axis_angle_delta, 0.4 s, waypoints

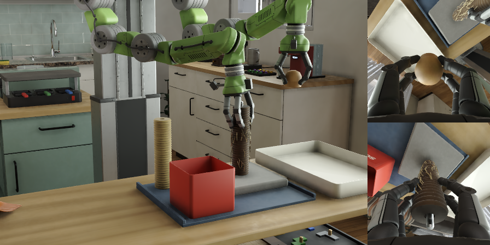R 589 83 208, 12 7 -99, -48 87 0, 36, tips 19 -26 146, 18 26 146, -18 29 146, -18 -27 146. L 590 294 326, 0 0 -100, -71 -70 0, 33, tips 19 24 145, 18 -24 145, -18 -24 145, -18 26 146. Base. Camera 1865 -860 556, -85 49 -22, 50 87 -1

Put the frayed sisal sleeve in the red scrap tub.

right position: 0.0 0.0 5.6; rotation: 0.31 -0.95 -0.05 0.1; gripper: 2.0; thumb: 0.0 1.0 -0.3; index: 0.0 -1.5 -0.5; middle: 0.0 -1.6 -0.5; ring: 0.0 1.6 -0.5
left position: 0.0 0.0 0.0; gripper: 1.8; thumb: -0.1 -2.8 -1.2; index: 0.4 4.1 -2.2; middle: 0.4 4.1 -2.1; ring: 0.4 -4.3 -2.3
base: 0.0 0.0 0.0
